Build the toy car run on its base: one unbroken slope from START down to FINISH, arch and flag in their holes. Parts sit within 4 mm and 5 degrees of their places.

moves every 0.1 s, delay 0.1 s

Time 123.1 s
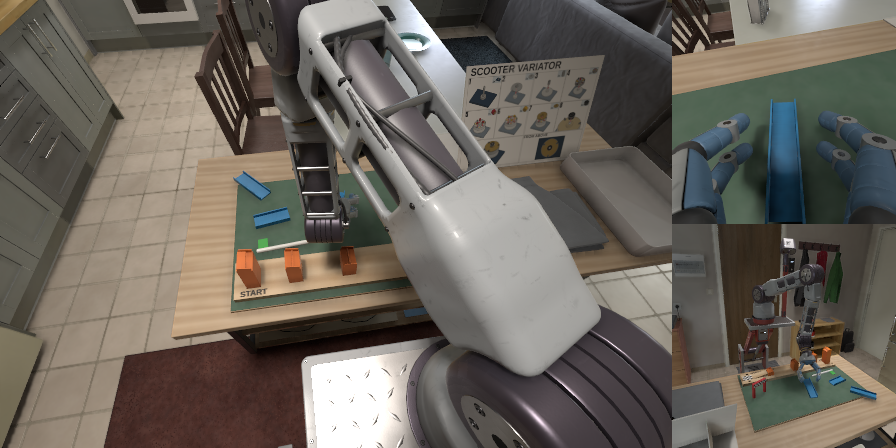C555 R499667387507564577599501490068t518458647i518542647m482543647r482457647e492533341 E492555

R500512504t500510500i500488500m500488500r500512500
R501510504i500493500m500493500r500507500
R501509503t500509498i500488497m500487497r500512497
R500507502t500502500i500499500m500498500r500501500
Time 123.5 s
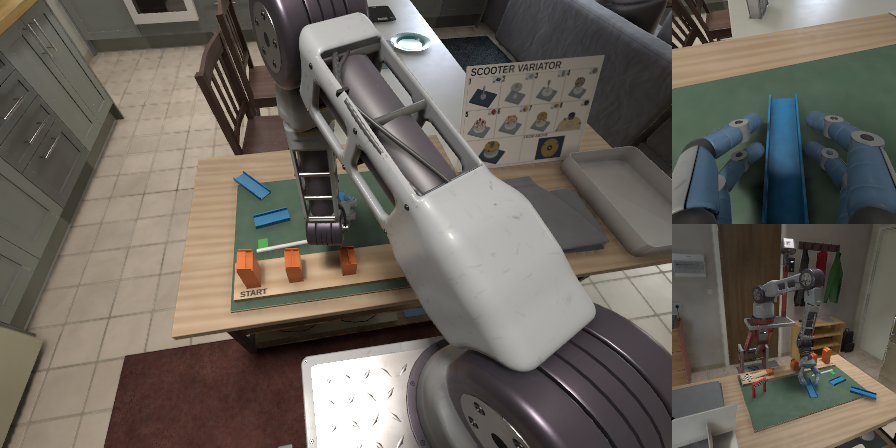C555 R499672388508564577599501490043t518470647i518530647m482530647r482470647e492538343 E492555

R500505501t500502500i500498500
R500504501t500509498i500488497m500484496r500515497
Rt500520493i500473490m500470489r500530490
Rt500520492i500472488m500468487r500532487
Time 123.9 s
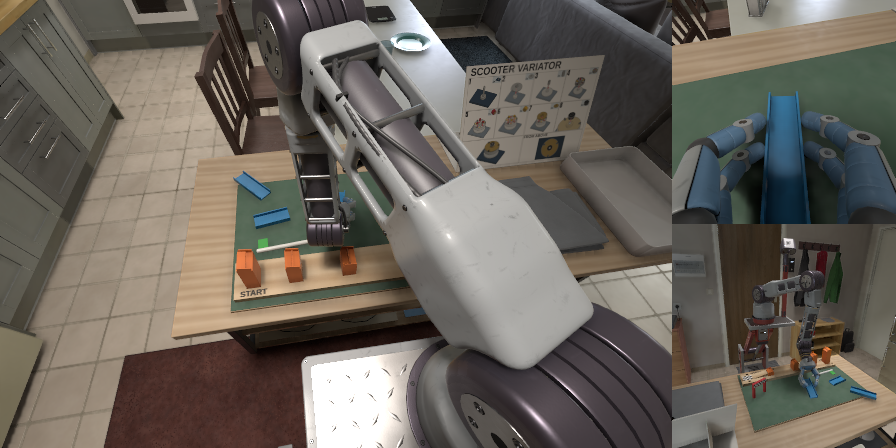C555 R499674389508564577599501490032t518476646i518524646m482527647r482472646e492540344 E492555

Rt500492503i500511504m500498501r500502501
hold
Rr500503500
R500499500
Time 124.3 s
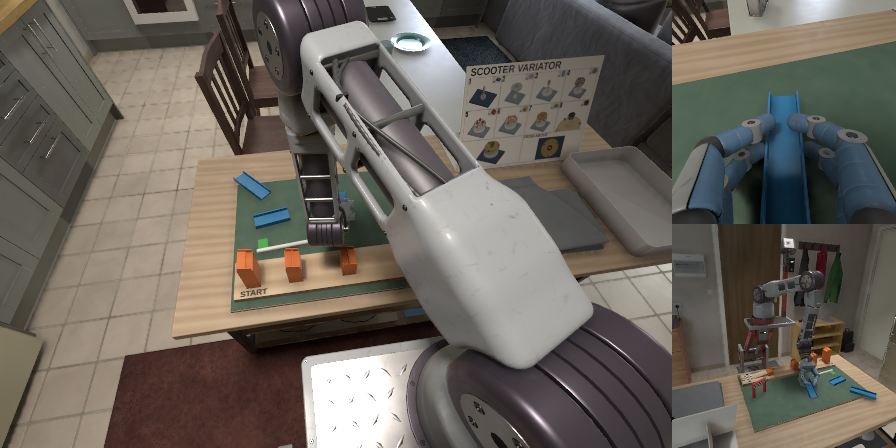C555 R499674389507564577599501490021t518480646i518517645m482528647r482472647e492540344 E492555

R502490498m500496499r500505499
R504480495500501500500i500501500m500495499r500505499
R508473490499507501500r500506499
R511472485498512501500m500494498
